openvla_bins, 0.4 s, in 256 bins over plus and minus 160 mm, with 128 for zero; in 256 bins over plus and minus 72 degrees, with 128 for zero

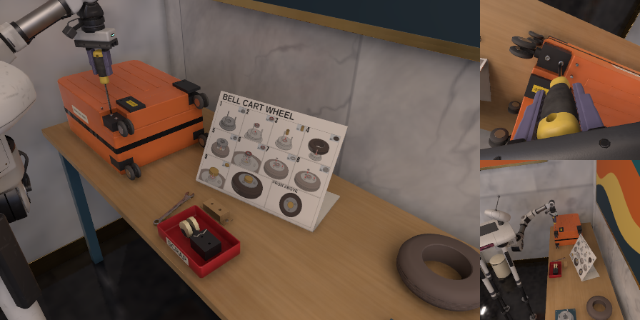R -410 -267 1142, 1 84 55, -97 -11 20, 33. Base. Camera 745, 0 -84 -55

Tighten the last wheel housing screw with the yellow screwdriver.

127 127 128 127 52 78 2 128 128 128
